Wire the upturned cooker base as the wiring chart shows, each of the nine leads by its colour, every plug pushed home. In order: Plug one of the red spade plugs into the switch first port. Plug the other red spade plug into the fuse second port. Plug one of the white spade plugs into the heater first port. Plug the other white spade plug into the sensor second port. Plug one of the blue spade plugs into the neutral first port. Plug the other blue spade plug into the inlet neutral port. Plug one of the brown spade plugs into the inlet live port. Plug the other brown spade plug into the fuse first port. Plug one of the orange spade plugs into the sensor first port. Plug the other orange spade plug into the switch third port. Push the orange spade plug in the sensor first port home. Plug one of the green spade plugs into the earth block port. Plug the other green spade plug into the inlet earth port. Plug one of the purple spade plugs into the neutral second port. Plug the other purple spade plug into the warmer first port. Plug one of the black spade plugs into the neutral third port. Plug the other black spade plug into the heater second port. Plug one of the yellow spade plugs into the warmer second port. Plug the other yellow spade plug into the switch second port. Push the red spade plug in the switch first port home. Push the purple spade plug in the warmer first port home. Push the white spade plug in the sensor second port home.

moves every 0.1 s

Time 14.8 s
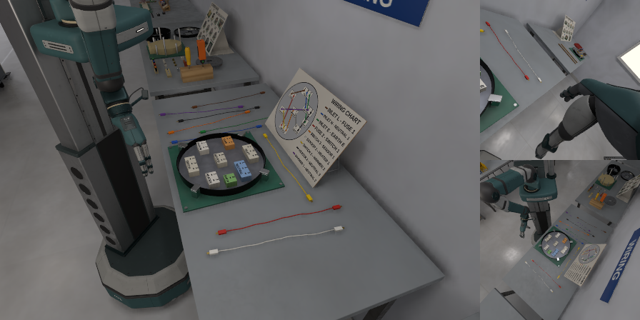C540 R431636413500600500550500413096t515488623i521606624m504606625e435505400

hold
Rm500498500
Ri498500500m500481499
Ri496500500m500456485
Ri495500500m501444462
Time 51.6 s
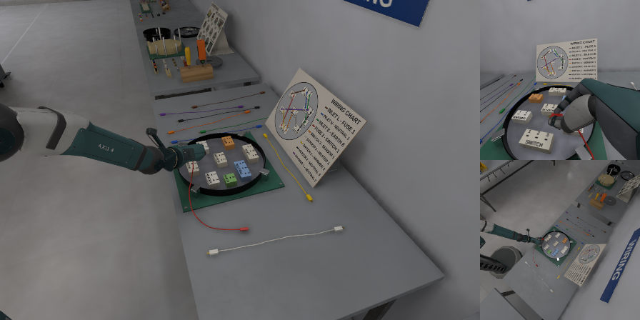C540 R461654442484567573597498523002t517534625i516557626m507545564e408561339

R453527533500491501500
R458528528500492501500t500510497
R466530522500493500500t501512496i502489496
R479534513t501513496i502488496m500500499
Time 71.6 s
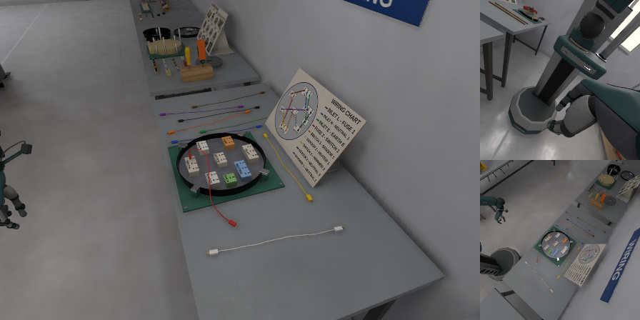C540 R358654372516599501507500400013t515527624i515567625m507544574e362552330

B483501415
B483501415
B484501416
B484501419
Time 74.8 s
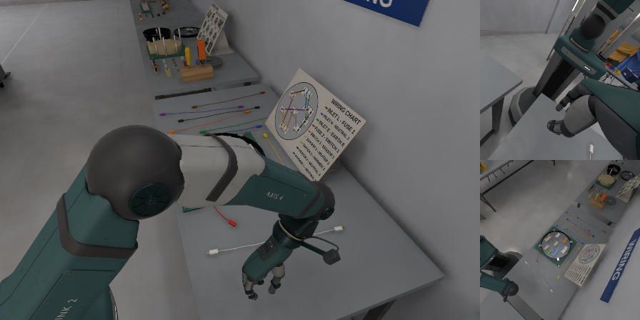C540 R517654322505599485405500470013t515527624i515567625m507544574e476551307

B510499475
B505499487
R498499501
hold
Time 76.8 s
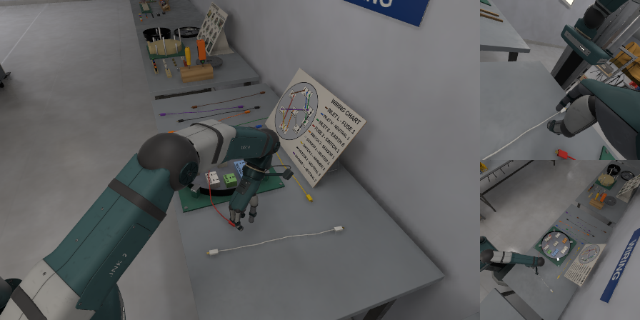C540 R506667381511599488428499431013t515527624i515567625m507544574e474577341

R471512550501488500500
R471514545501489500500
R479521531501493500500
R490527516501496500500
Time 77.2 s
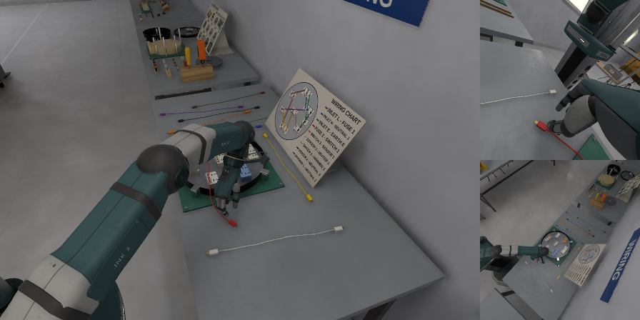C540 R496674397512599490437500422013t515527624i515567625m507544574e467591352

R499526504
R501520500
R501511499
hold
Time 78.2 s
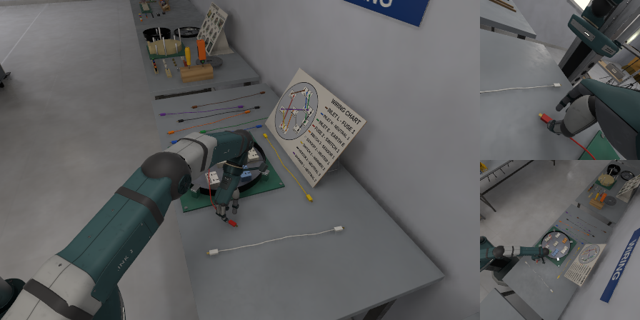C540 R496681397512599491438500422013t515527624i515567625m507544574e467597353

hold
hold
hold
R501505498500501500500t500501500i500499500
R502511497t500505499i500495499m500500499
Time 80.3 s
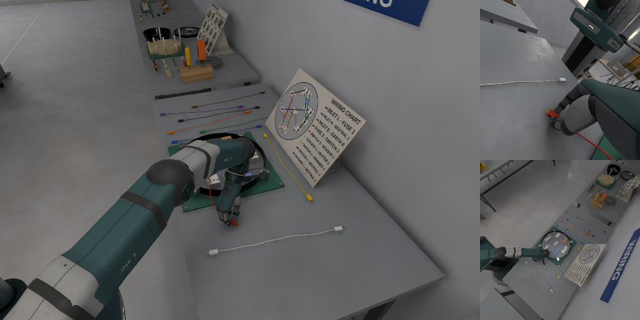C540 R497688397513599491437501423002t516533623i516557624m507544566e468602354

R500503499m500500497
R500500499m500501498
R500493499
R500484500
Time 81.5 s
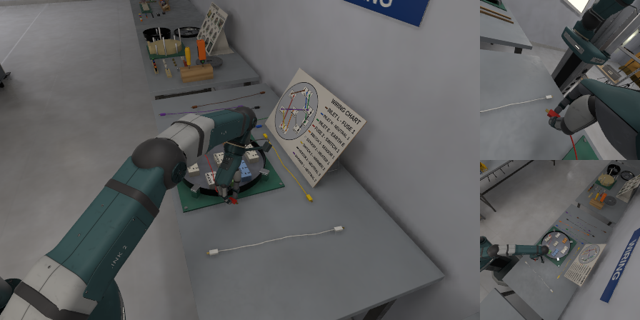C540 R497661397512599490437500422003t516534624i516559625m507544565e466586350

Rm500500501
hold
hold
hold
B500500504
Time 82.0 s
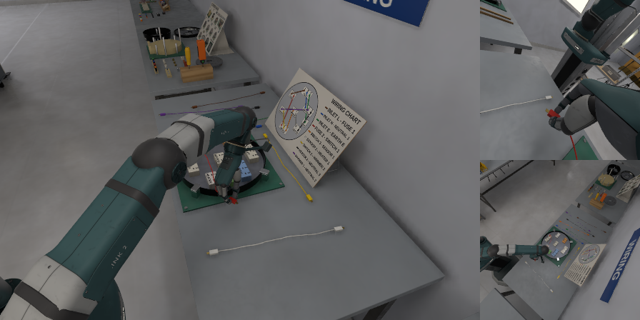C540 R497661397512599490437500423003t516534624i516559625m507544565e466586350

B500500517
B500500536
R497500501 B500500553
B500500563
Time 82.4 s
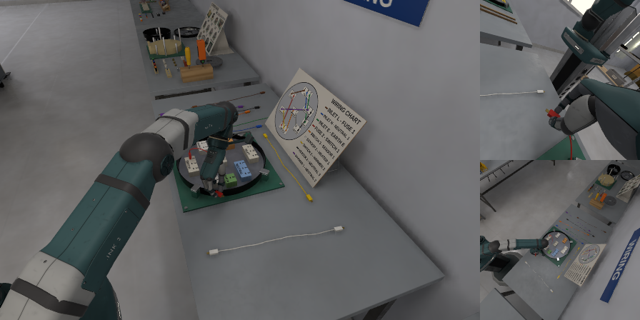C540 R483661405513599492446500416003t516534624i516559625m507544565e459586354

B500500568
R499499500500500500500 B500500566
B500500558
B500500544
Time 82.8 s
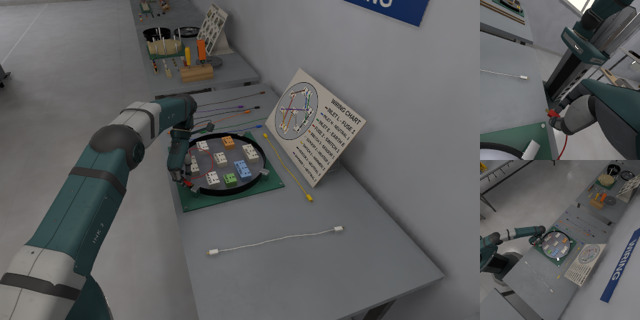C540 R458661415515599494462500408003t516534624i516559625m507544565e443586361

R502500500 B500500526
R503500499
hold
R502500499
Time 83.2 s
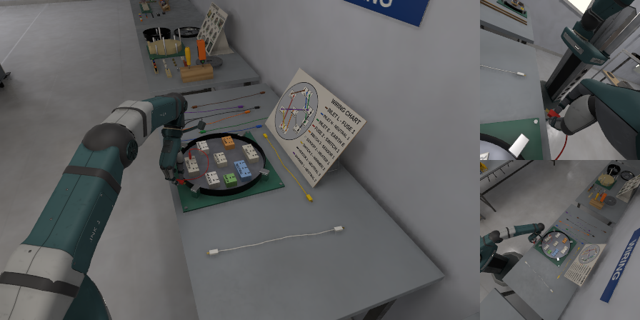C540 R454661417515599494464500407003t516534624i516559625m507544565e440586362

hold
hold
R501500500502504497500
R502500500504509493500
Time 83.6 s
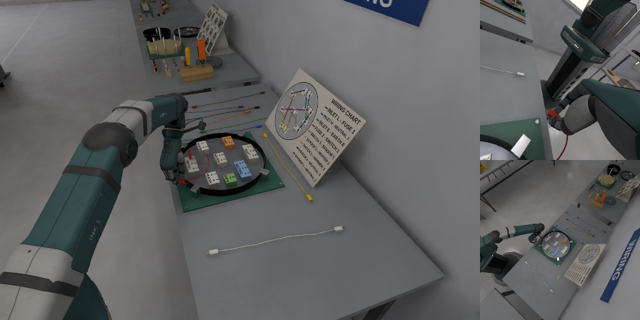C540 R455661417518598495461503408003t516534624i516559625m507544565e440586362

R503499500506514489500
R504499500507518487500
R505499500508521486500i501496499
R505499501508522486500
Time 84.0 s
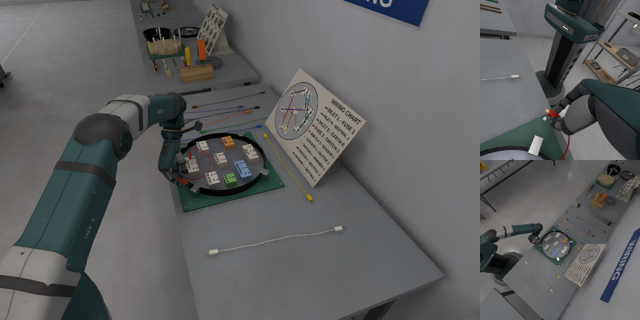C540 R457660417535594498441521422002t516534624i516559625m507544565e440579359

R504499501509522487500
R503500501509522488500i500497499
R503500500509522489500
R503500501509523490500
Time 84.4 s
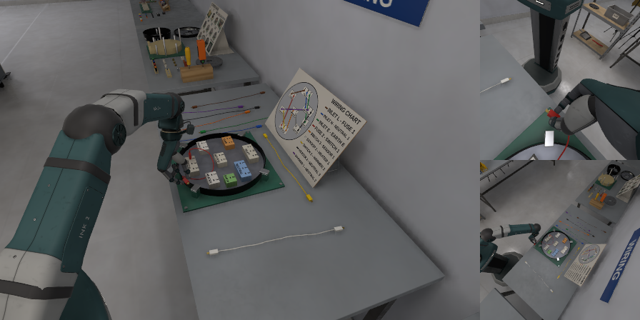C540 R459660417549587496425540448003t516534624i516558624m507544565e439573356

R503499501509523491500
R502499501509524491500i501496499
R501499501510524492500i501497499
R500500502510524493500
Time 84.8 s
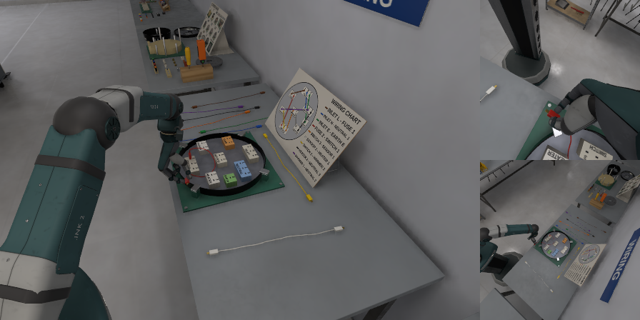C540 R459660418557581488418555482003t516534624i516558624m507544566e439567353

R500499502510524494500t500503500i500497499
R500499502510524495500
R499499503510524496500
R499499503510524497500
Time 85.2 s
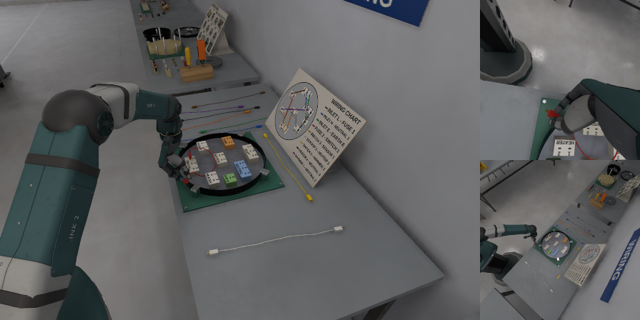C540 R459660418557579479422561518003t516534624i516558624m507544566e439562349

R498499504510524498500
R498499504510524498500t500504499
R497499505511525499500t500505498i500495499
R497499505511525500500t500504499i500497499
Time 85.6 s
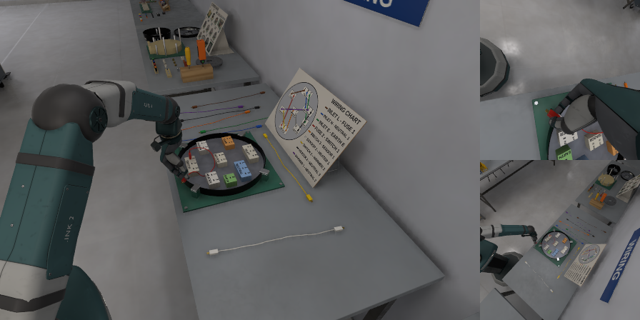C540 R458660420550582472436557552002t515534624i516558625m507544566e438559346

R496498506511524501500t501505499i501495499m500500499
R496498506511524502500t501506498i501494498m500501498
R496498507511524503500t501507498i501493498
R497499507512524504500t501508497i501492497
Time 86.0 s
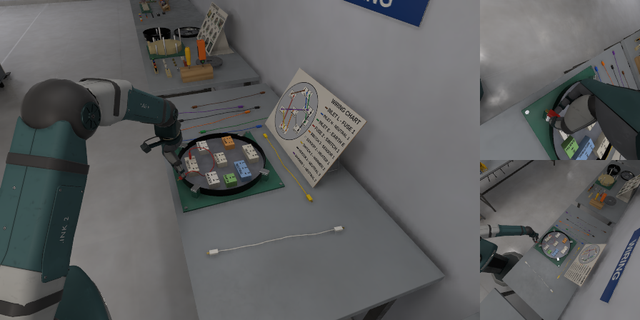C540 R456659423537588469458545579002t516534624i516558625m507545564e438555343

R497498508512523504500t501509497i502491497m500500499
R496498508512523505500
R496498509512523506500t501510497i502491497
R496499509512523507500t501508498i501492497
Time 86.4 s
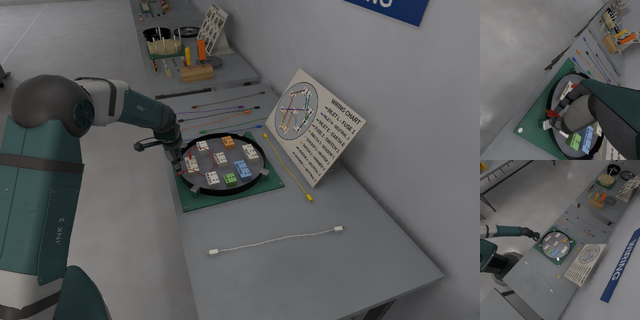C540 R454659427520595476485528595002t516535624i517558625m507545563e438552340

R497499509512523508500t501509498i501490497
R497499509512522509500
R497499509513522509500t501510497
R497499509513521510500
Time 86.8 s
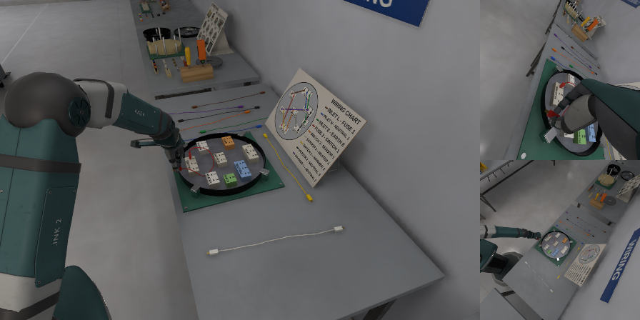C540 R452659431502599489513510599002t516534624i517557625m507545563e438551338

R498500509513521511500
R499500509513520512500
R499501509513520512500
R499501509513519513500
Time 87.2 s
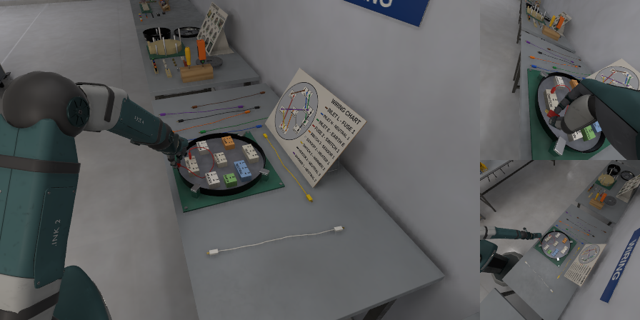C540 R450659436484598509541498591002t516535624i517558625m507545563e438550338

R499502508514519514500
R499503507514518514500t502509497i501492497
R500505506514517515500t502510497i501490496
R501506506514517516500t501506498i500494498
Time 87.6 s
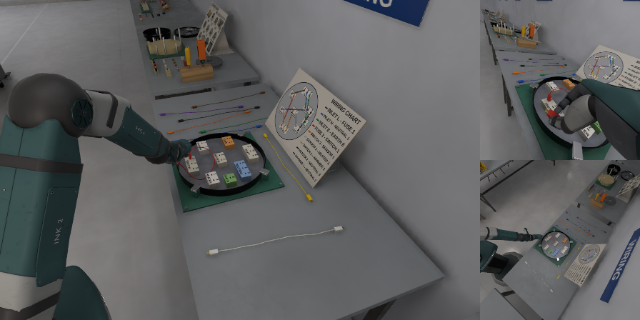C540 R449660439470589534564492577002t516535624i516557625m507545563e438551339

R501507506514516517500t501505499i500495499
R501507505514515517500t500503499i500497499m500500501
R501510503513513516500m500500502
R502514502511511514500
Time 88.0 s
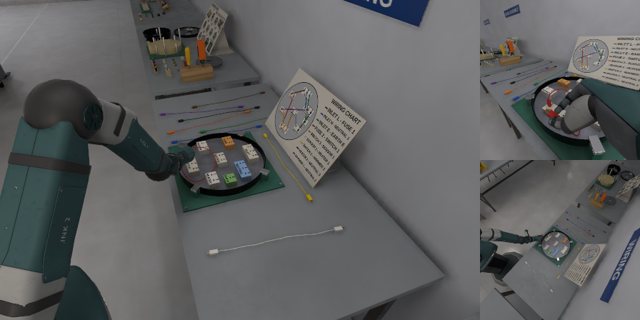C540 R449663442460572557579496561003t516534624i516558625m507545564e439555343

R501524501507507509500t501505499i501496499
R501531500504503504500t501504499m500500501
R500528500
R501520500t500504499
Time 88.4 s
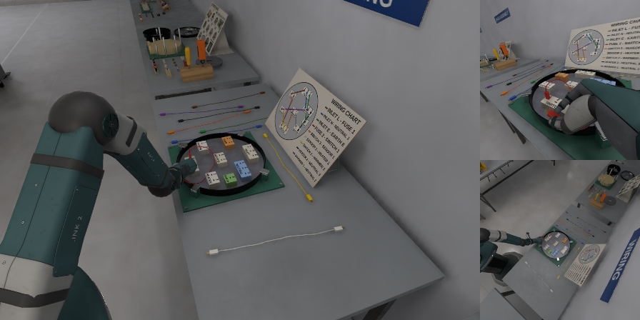C540 R449673443459567562582498557003t517534624i516558625m507545565e440563350

R501510499
hold
R500500500
hold
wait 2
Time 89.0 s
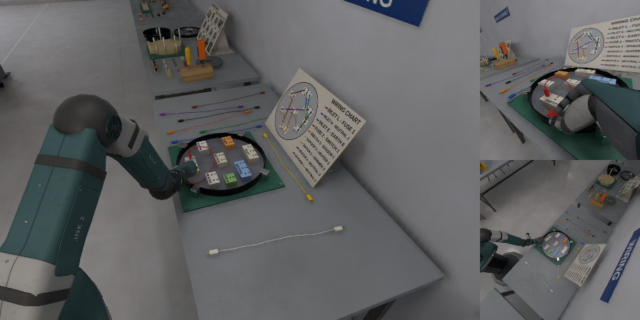C540 R450675443459567562582497557003t516534624i516558625m507545565e441565351

R500505500t500503499i500497499m500499501
R500510500m500499502
R500511500
R500507500
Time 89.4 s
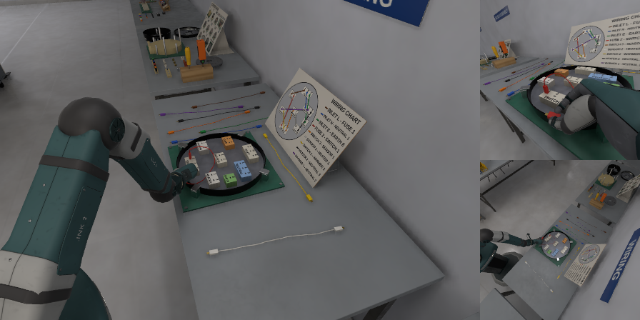C540 R450678443459567562582497557002t516534624i516558625m507544567e441567353

R500505500
R500505500
hold
hold
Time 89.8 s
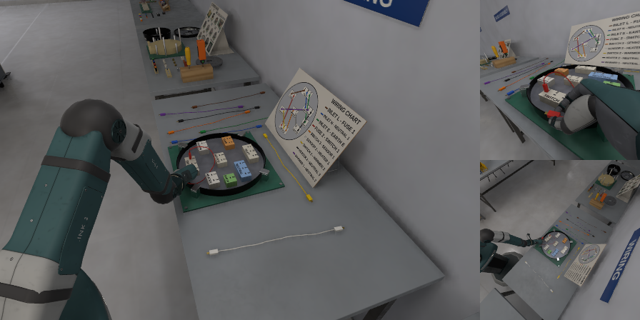C540 R450679443459567562582497557002t517534624i516558625m507544567e441569353

Rm499500501
Rt499503500
hold
Rm500500501
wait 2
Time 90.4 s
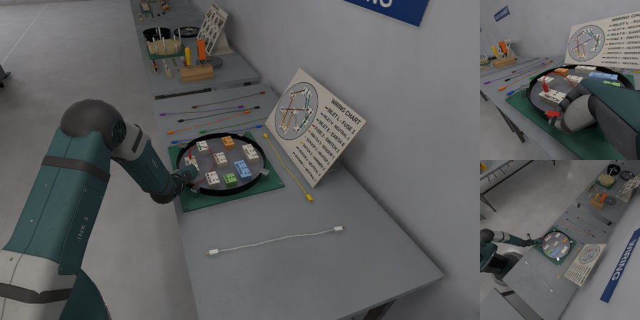C540 R450679443459567562582497557002t516534625i516558625m506543568e441569353

R500493500t500507498i501494498
R501483500500500499500t500511496i502489496m500501499
R505467504499497495500t501512496m500500497
R511457508497494489500t500507498i501493498
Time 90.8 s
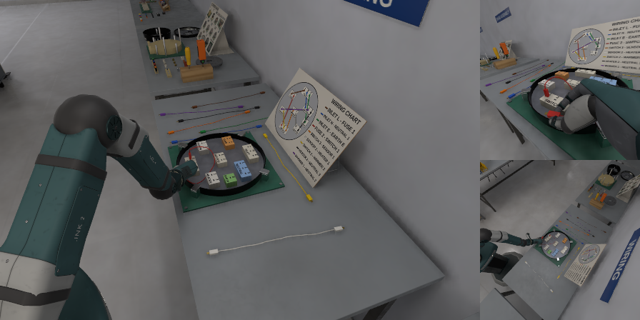C540 R450673443460568561581495558001t516535624i516558625m506544567e441564350

R519455514495490481500t500505498i501494498m500500497
R526461518493487474500t500505499m500501498
R533473521491484469500i500494498
R538485522490483467500
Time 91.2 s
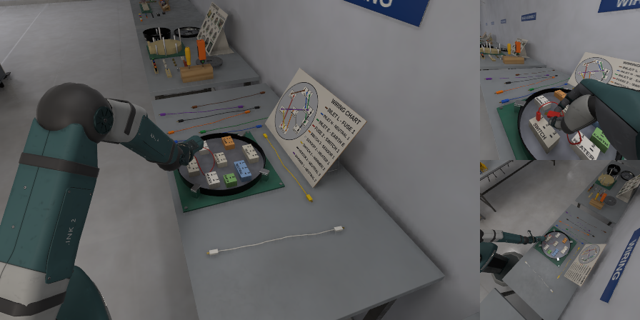C540 R461658450477585548565476572002t516534624i516558625m506545564e442557344

R542493522489482466500t501508498i501493498m500500499
R545496521488481466500t501510497i502492497
R548496519488481466500t501511497i502490497
R550496518488481466500t501512496i502489496
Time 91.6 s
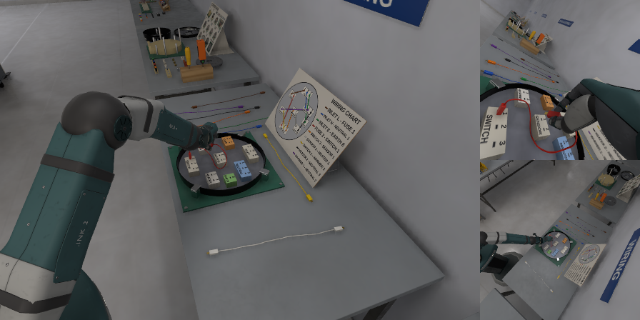C540 R480656458510595531529468590002t516534624i517558625m506545564e448563347

R551496518487480466500t501514495i501487495
R552497518486480467500m500500499
R554498517486480468500t501513496i502487495
R553498516486480469500
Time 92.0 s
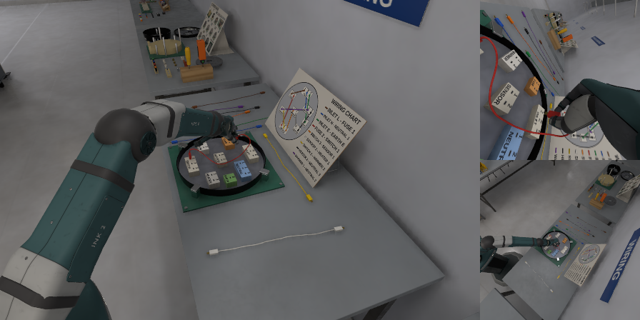C540 R503655465546586520489483598001t516535624i516558625m506545563e455574353

R544498512488484474500
R532499509492488481500
R518499504496493490500
hold
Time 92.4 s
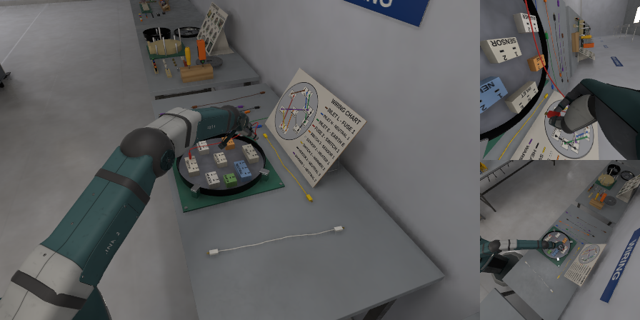C540 R517654469565574520469501595001t516535624i516557625m506545563e460585356

R501499500500500499500t501511496i501490496
Rt501506498i501494498
Rt501505499i500495499
Rm500500501
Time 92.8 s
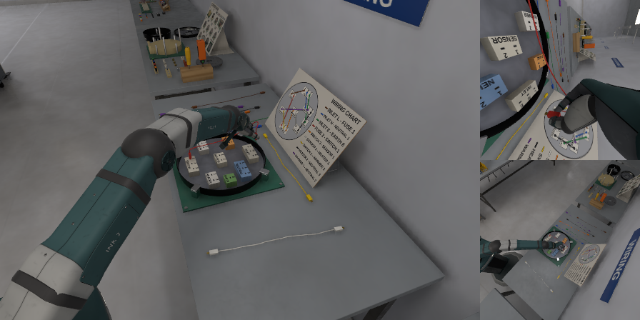C540 R518654469565573520469502595002t516534624i516558625m506545563e460585356

hold
B499500504
B496500515
B490500531
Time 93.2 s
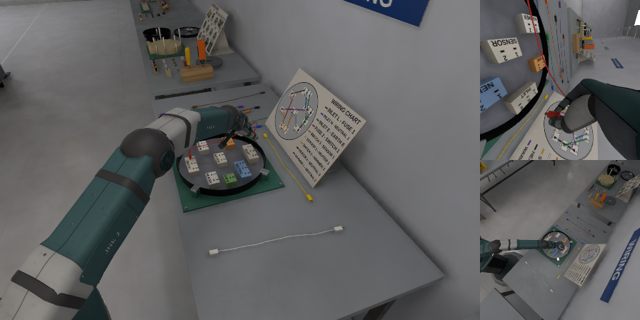C540 R515654470565573521468502595002t516534625i516558625m506545563e459585356

R498499500 B485499547
R497498500 B481499561
R498499500 B479499569
R499500500500500500500 B477499572
